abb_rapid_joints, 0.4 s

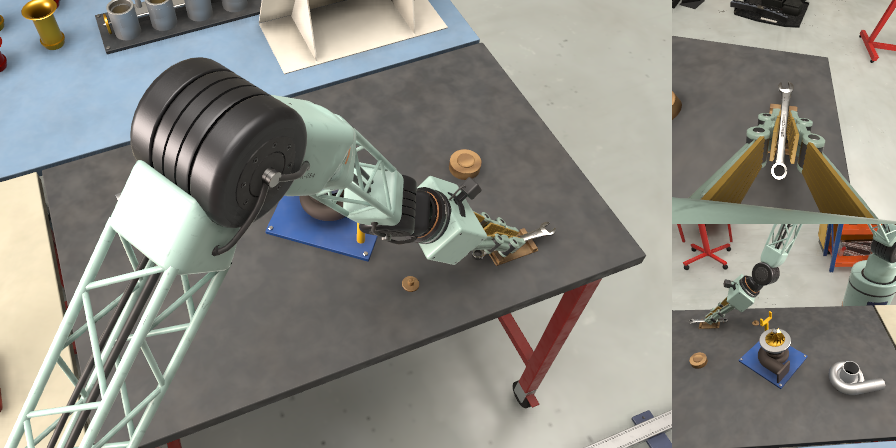R joints 61 42 108 59 -26 145, 381 -906 42, -2 -75 -67, -100 2 0, 12. Torso joints 24. Base. Camera -173 -367 1123, 54 -19 -82, -36 -93 -2
MoveAbsJ [61.4,42.2,107.7,58.9,-25.9,144.7], vmax, fine, tool0;
g_MoveTo 11.6;
Set_torso [24.1];
Set_base [0.0,0.0,0.0];

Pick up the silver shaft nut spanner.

MoveAbsJ [59.0,35.8,106.7,77.1,-23.7,126.9], vmax, fine, tool0;
g_MoveTo 0.0;
Set_base [0.0,0.1,0.0];
